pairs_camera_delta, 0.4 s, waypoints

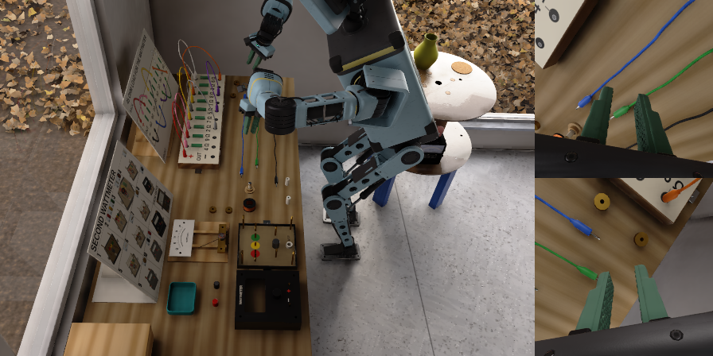R -62 -472 2170, -37 58 72, -69 -69 21, 24. L -66 -178 1954, -23 83 50, 80 -13 59, 24. Base. Camera 1420, 4 -67 -74

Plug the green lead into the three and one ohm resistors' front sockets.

R: position x=+18 y=+42 z=+4 rotation rx=+21.2 ry=+1.7 rz=-22.6 | L: position x=+19 y=+30 z=-14 rotation rx=-14.8 ry=+20.2 rz=+0.5
